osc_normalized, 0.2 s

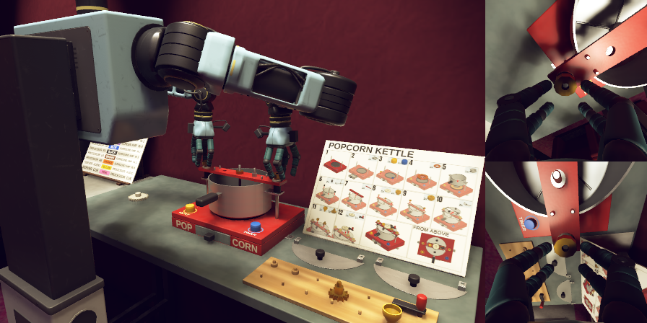R 463 -216 1016, -3 -8 -100, 99 -10 -2, 38, tips 18 -27 131, 19 27 131, -19 26 131, -19 -27 131. L 451 81 1016, -7 5 -100, -59 -81 0, 39, tips 19 27 131, 19 -27 131, -19 -26 131, -19 27 131. Base. Camera -400 -687 1301, 79 56 -25, 57 -82 -1

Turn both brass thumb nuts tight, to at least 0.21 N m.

[0.041, 0.019, -0.005, 0.004, 0.008, 0.643, 0.31, 0.000, 0.000, 0.000, 0.000, 0.000, 0.000, 0.000, 0.000, 0.000, 0.000, 0.000, 0.000, -0.006, -0.042, -0.003, 0.000, 0.000, 0.643, 0.31, 0.000, 0.000, 0.000, 0.000, 0.000, 0.000, 0.000, 0.000, 0.000, 0.000, 0.000, 0.000, 0.000, 0.000, 0.000]
